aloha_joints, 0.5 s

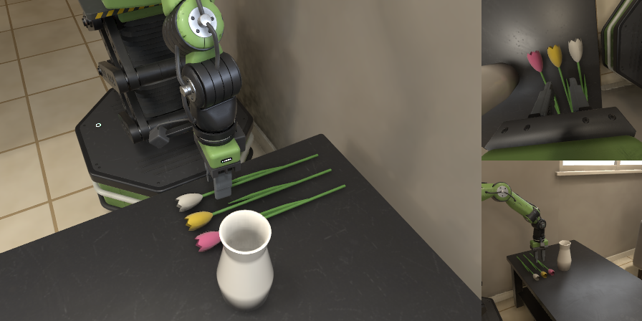R joints 1 83 -13 59 -16 37 -78, 528 -40 527, -1 0 -100, -100 8 1, 32. Torso joints 49. Camera 962 -211 1079, -61 30 -73, 45 89 -1
[0.014, 1.447, -0.226, 1.029, -0.282, 0.653, -1.361, 0.34, 0.049]

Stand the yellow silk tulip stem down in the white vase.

[0.015, 1.483, -0.244, 0.988, -0.307, 0.651, -1.421, 0.34, 0.049]
